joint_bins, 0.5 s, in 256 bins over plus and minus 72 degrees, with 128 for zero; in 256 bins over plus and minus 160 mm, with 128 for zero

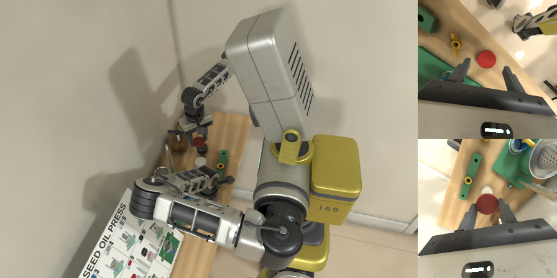R joints 95 60 -99 123 -91 84 -70, 366 -225 193, 1 0 -100, 74 68 0, 48. L joints 97 -3 -130 110 83 -50 141, 276 -21 48, 0 0 -100, -46 89 0, 72. Torso joints 466. Base. Camera 79 511 1049, 21 -64 -74, -97 -24 -7

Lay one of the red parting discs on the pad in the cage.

129 89 135 102 135 132 141 90 128 128 128 128 128 128 128 167 128 128 128 128
